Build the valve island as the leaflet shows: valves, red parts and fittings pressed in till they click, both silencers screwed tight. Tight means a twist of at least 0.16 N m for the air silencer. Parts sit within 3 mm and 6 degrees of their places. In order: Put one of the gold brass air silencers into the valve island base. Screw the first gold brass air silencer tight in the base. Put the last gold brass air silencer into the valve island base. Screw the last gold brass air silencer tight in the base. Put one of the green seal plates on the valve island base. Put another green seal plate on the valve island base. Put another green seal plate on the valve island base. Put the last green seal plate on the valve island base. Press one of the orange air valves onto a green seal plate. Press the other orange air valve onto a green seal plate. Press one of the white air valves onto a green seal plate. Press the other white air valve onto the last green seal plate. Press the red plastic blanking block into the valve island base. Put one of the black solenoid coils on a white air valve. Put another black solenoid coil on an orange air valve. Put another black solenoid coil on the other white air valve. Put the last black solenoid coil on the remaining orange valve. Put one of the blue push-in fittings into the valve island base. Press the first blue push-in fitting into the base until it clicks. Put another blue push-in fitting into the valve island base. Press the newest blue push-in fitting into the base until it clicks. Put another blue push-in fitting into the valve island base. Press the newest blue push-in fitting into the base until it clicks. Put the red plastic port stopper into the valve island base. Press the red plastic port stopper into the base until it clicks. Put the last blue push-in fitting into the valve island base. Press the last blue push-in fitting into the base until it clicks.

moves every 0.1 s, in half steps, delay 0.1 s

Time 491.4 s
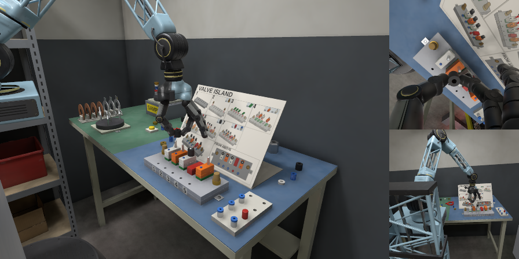C520 R492575447504600500600496496017t500478675i530595676m500518678r470595676e419420480

R511526505e520516499
Re504504499
hold
R498500500500500498500
hold
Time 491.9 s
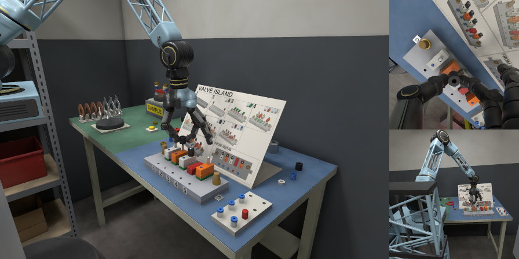C520 R494578447505600500600495496017t500478675i530595676m500518678r470595676e421422480

hold
R500500502
R501502504502500498500
R501506504501500496500
R498508500
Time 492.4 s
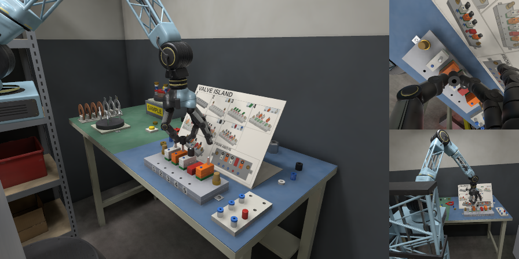C520 R494579448507600500600493496017t500478675i530595676m500518678r470595676e421422479

R500510500
R500512500
R500512500
R498512500
R500512500
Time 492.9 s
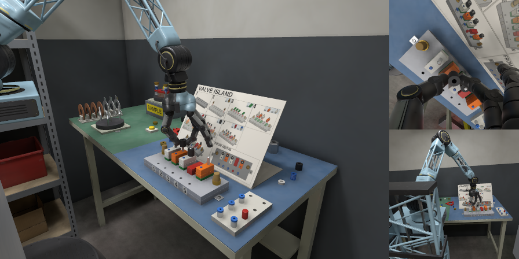C520 R494582448507600500600493496017t500478675i530595676m500518678r470595676e423423478

R500512500
R500510500
R500510500
R500510500
R500512500
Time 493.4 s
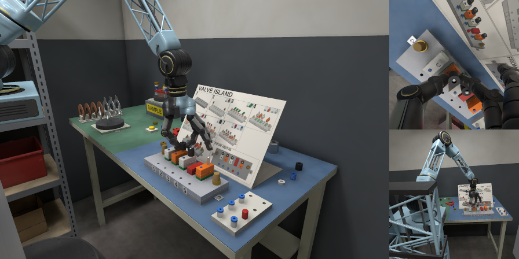C520 R494585448507600500600493496017t500478675i530595676m500518678r470595676e425425478

R500512500
R500510500
R500506500
R500500500
hold
hold
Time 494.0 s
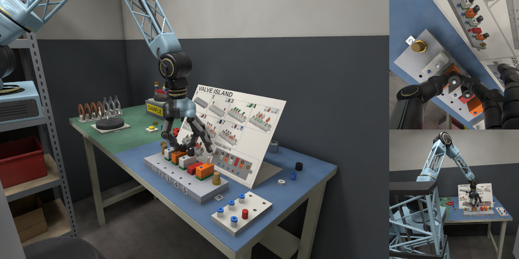C520 R494586448507600500600493496017t500478675i530595676m500518678r470595676e426425478

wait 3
Rt500507498m500487495
R500498500t500501499m500498499
Rt500499500m500501500
R500498500
R500496500t500499500
R498490500m500501500
R492476503t500496500m500504500
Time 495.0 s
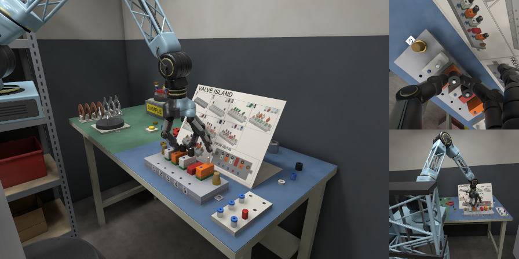C520 R494586448507600500600493496021t500476676i530595676m500520678r470595676e425425478

R481460509500506500500t500492500i500513493m500509500r500514493
R463456529502528502500t500494500i500517491m500507500r500517491
R450460551502550504500t500497500i500520487r500517490
R450474567501562504500i500515489m500501500r500514490
R455486576501564504500i500512490r500512490
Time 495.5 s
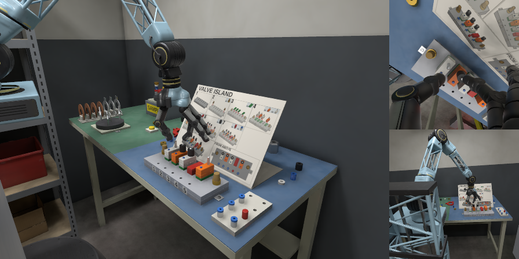C520 R486577455506600500596494472035t500470676i530613666m500528678r470612667e413418487

R460494580501564504500i500508493r500510492e449510591
R467496585501564504500i500505496
R468500593500564502500i500503498r500503497
R470502599500562502500
R473504604498562502500
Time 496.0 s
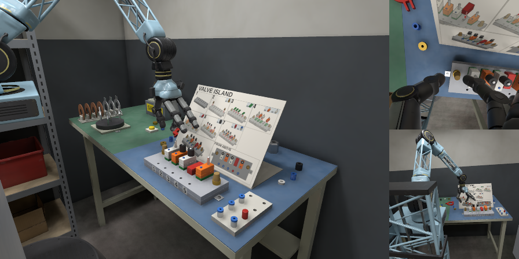C520 R477575474504600498569496427035t500470676i530624657m500528678r470624658e402420505

R478506612498562502500e440542597
R480508622498560502500e438548597
R483510629500558500500e437552591
R487510633500554500500e440556582
R491512634500548500500
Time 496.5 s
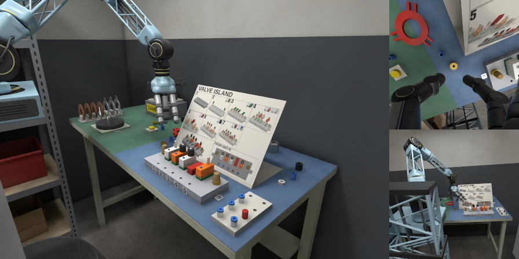C520 R470577508501600496515495401035t500470676i530625657m500528678r470624657e383434534

R497512631498540500500
R499514631500532500500
R505514632500522500500e472558548
R509514632502514500500e481558543
R515516631502506500500e493558537
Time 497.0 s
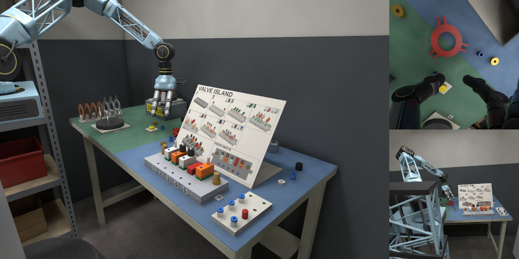C520 R470580542500600494485494401035t500470676i530625657m500528678r470624657e373450548

R521516630e504558532
R531520627
R538522624
R549528613
R557532595
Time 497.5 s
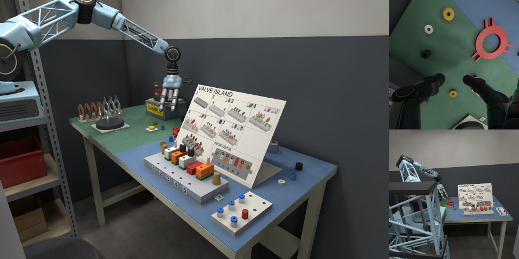C520 R477585576499600493483493402035t500470676i530625657m500528678r470624657e378467556

R550538562e551568507
R538540531
R521528509
hold
R504498498502500500500
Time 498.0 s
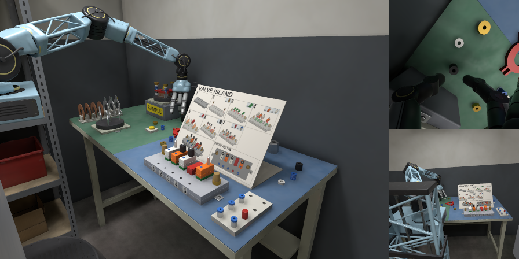C520 R486593588499600494483494402035t500470676i530625657m500528678r470624657e386479557

hold
hold
hold
hold
hold
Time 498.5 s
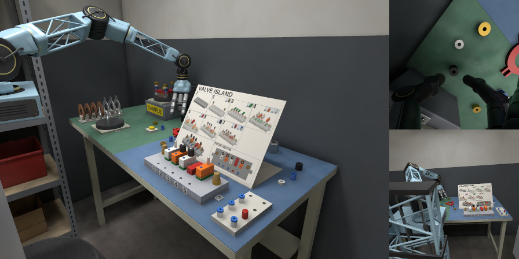C520 R486593588499600495483495402035t500470676i530625657m500528678r470624657e386478556

R502498498
hold
hold
hold
R498522498
R496542499
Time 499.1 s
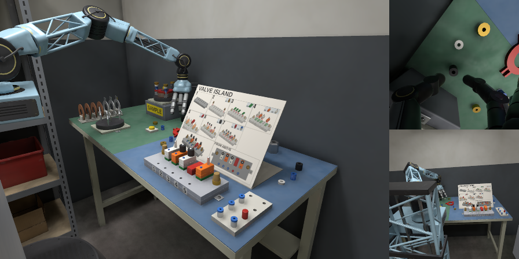C520 R486594588499600495483495402035t500470676i530625657m500528678r470624657e387479556

R498554498
R500546498
R500528498
R500510500
hold
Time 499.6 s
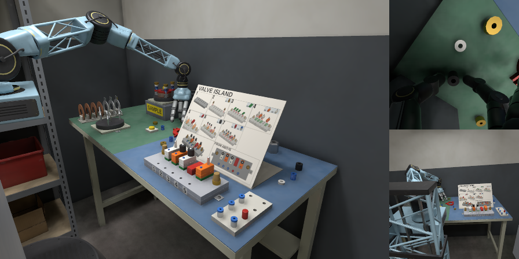C520 R486604587499600494483494402035t500470676i530625657m500528678r470624657e388484557

hold
R498500500t500503500m500496500
R498502500t500505500m500494500
Rt500505500m500494500
Rt500505500m500494500
Rt500505500m500494500
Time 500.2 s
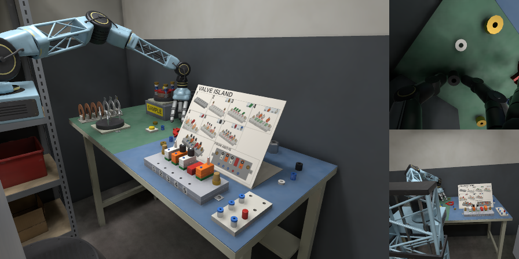C520 R486604587499600495483495402026t500473676i530625657m500523678r470624657e388484557

Rt500505500m500494500
Rt500502500m500499499
Rt500505498i500498502m500492496r500498502
R500500500t500510496i500493506m500484493r500496504
R500496500t500514494m500479491r500493506
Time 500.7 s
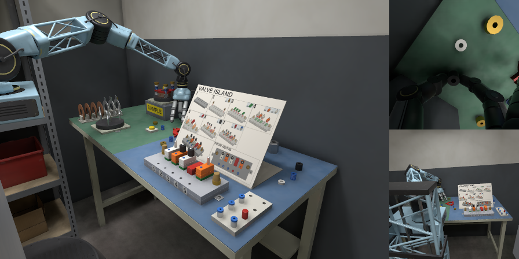C520 R486604587499600495483495402019t500476676i530624658m500519678r470624658e388484557

R500478498t500511496i500492506m500483494r500492506
R499458494t500506498i500492506m500489497r500492506
R494440472t500504499i500492506m500491498r500492506e479454495
R487432445i500492505m500491497r500492505e473438491
R483436415i500492505r500492505e470426486
